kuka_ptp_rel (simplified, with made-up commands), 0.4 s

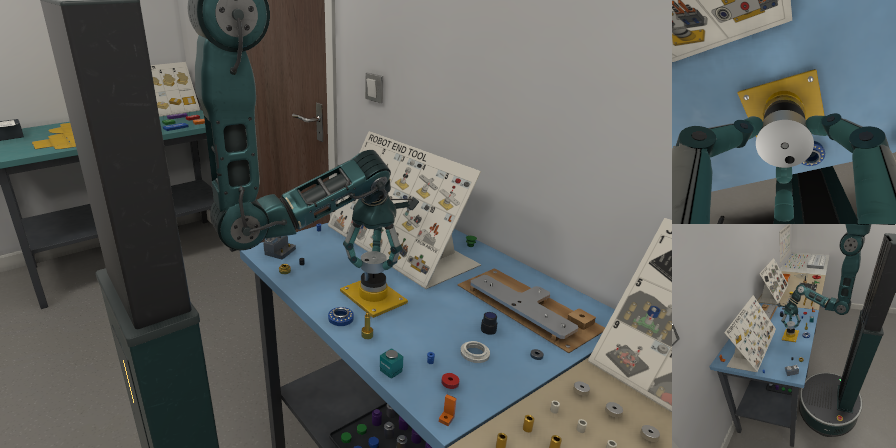R joints 10 -9 117 31 -83 129, 370 6 953, 0 -1 -100, -71 -70 0, 52, tips 0 -33 152, 30 17 152, -30 18 152. Torso joints 844. Base. Camera -245 -792 1529, 49 76 -44, 84 -55 -2

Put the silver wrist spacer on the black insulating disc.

PTP_REL {A1 -0.02, A2 -0.26, A3 -1.87, A4 0.14, A5 1.83, A6 -1.09}
GRIP(36.8)
